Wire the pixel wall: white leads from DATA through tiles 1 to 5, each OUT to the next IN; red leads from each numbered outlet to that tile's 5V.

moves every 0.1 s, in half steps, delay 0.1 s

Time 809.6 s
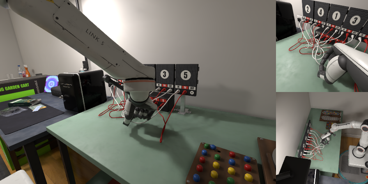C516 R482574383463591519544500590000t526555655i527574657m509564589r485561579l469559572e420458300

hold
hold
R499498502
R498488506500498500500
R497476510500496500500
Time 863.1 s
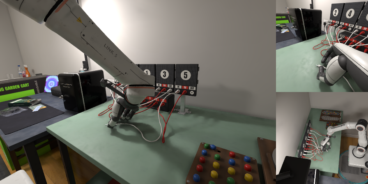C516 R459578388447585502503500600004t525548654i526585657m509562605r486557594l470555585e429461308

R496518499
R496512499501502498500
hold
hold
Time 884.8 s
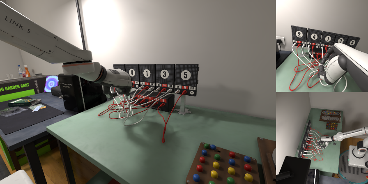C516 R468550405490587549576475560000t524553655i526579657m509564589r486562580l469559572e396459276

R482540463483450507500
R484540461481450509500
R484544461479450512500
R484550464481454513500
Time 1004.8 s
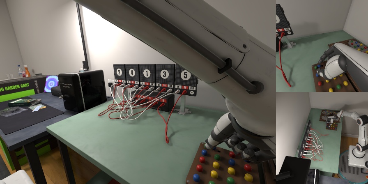C516 R551569334475584548595510531008t521545677i530587678m501562606r485557594l469556585e443465292

R496504502
R495506504498502499500
R495508504
R497510505498502499500
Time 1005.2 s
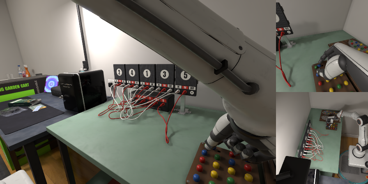C516 R551570334476585547595510531008t521545677i530587678m501562606r485557594l469556585e443465292

R498512506498502499500
R499512504
R500512503
R499510502
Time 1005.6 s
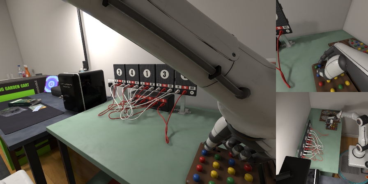C516 R551572335476585547595510529006t522547676i530587678m501562606r485557594l469556585e443465292

Rt498497501
hold
Rt498496501
Rt498495501
hold
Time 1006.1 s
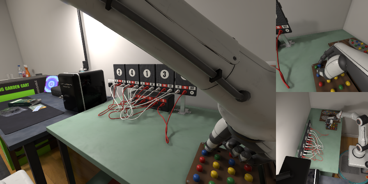C516 R551573335477585547595510529005t522548676i530587678m501562606r485557594l469556585e444465292

Rt497494501
hold
Rt497493501
Rt497493501
Rt497492501
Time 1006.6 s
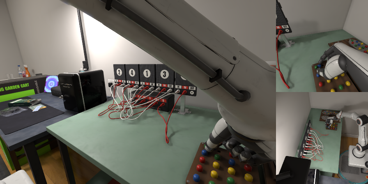C516 R551573335477585547595510529006t522547676i530587678m501562606r485557594l469556585e444465292

hold
Rt497492501
hold
Rt496492501
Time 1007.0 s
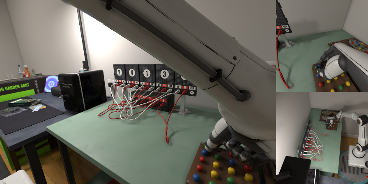C516 R551573335477585547595510529006t522547676i530587678m501562606r485557594l469556585e444465292

Rt496491502
hold
Rt497491502
R494504501t499498501i500499500
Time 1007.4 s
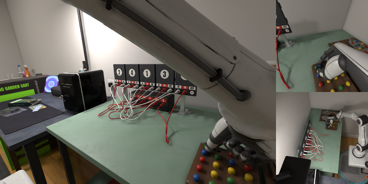C516 R551573335477585547595510529007t521546676i530587678m501562606r485557594l469556585e444465292

Rt500503501i500497500
R496506502t500504500
Rt500505500i500497500
Rt500506500i500497500
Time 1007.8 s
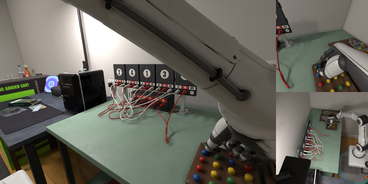C516 R551573335477585547595510529004t522548677i531585678m501562606r485557594l469556585e444465292

Ri499497500
Rt499507499i499496500
Rt499508499i500496500
Rt499508499i499496500m502500500
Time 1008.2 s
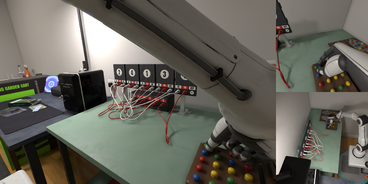C516 R551573335476585547595510529000t523551678i531582679m501562606r485557594l469556585e444465292

Rt499505498i497498498m503500500
Rt499508497i496495497m504500496r501500497l501500497
Rt499509497i497494497m503499495r501500496l501501496
Ri498495498m502499495r500500496
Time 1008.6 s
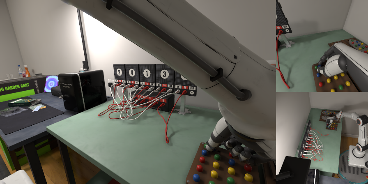C516 R551573335476585547595510529000t523552678i529581679m503562606r485557594l469556585e444465292

R497504500m502500495r500500496l501501496
R497502500t499509497i498495498m502500495r500500496
R498498499m502500496r500501496l501501497
R498494499t499508497m501500496r500501496l500501497
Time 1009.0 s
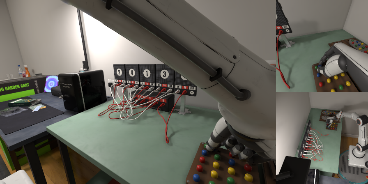C516 R551573335476585547595510529000t522553677i526582678m507562598r486557588l470557579e444465292

R500490497m501500496r500501496l500501497
R500484500t500505499i500495499m500501497r500501497l500500497
R500484500t500504499i499496499m500501500r500501499l501500500
Rm501501502r500501501l501499501
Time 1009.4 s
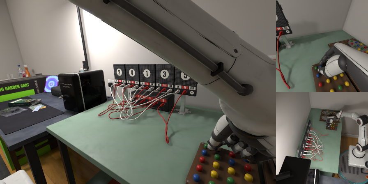C516 R551570335477585547595510529000t520554677i524582678m508562593r486558583l469558575e443465292

Rm501500503l501499502
Ri500495499r500500502
hold
R498498503498500496500
